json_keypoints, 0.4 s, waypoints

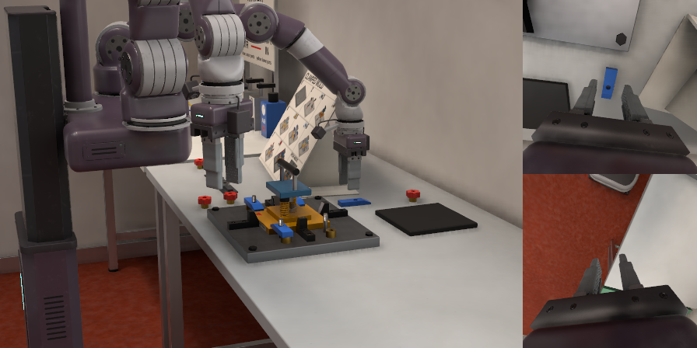R 109 -475 251, 0 -1 -100, 87 49 0, 34. L 577 68 59, 0 0 -100, 5 100 0, 46. Base. Camera -238 -1699 592, 31 92 -26, 95 -32 -1
{"right": {"points": [108.4, -474.3, 371.2, 85.0, -488.3, 251.2, 132.0, -461.6, 251.1]}, "left": {"points": [576.5, 68.0, 178.9, 578.2, 100.4, 58.7, 574.9, 34.7, 59.0]}, "base": [0.0, 0.0, 0.000]}

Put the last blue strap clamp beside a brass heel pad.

{"right": {"points": [108.8, -474.1, 371.1, 85.3, -488.2, 251.2, 132.4, -461.5, 251.1]}, "left": {"points": [576.9, 68.4, 135.1, 579.0, 99.8, 14.7, 575.3, 34.1, 15.5]}, "base": [0.1, 0.0, 0.000]}
